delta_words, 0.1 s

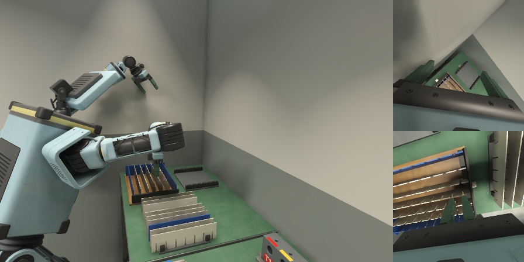R -192 454 1099, 0 100 1, 35 1 -94, 18. L -299 41 1484, 51 77 38, 79 -25 -56, 110. Base. Camera 580, 1 20 98, 100 -3 0

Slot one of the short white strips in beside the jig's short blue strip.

R right 24 down 1 near 49 tipaway 0 L right 0
